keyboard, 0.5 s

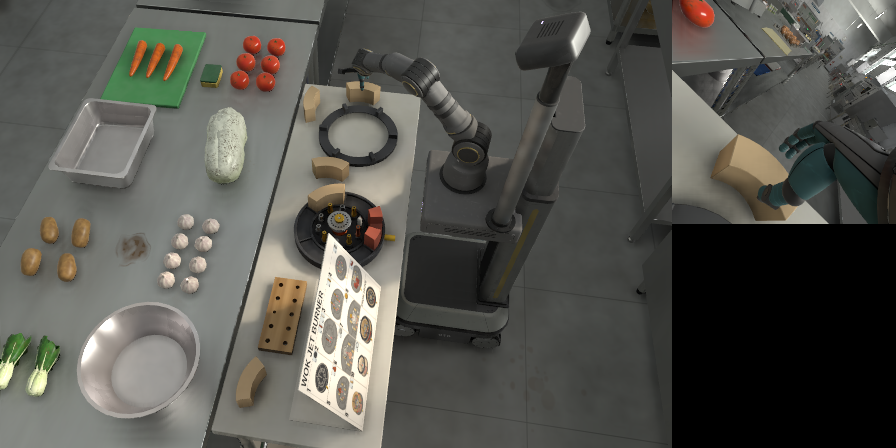R 80 1478 1605, 0 100 0, 18 0 98, 49, tips 13 8 104, 17 70 105, 3 71 106. Base. Camera 1560, -1 83 56, 100 1 0

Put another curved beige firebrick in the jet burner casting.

> f11 x17 thumb 0 6 0 index 0 -7 0 middle 0 -8 0
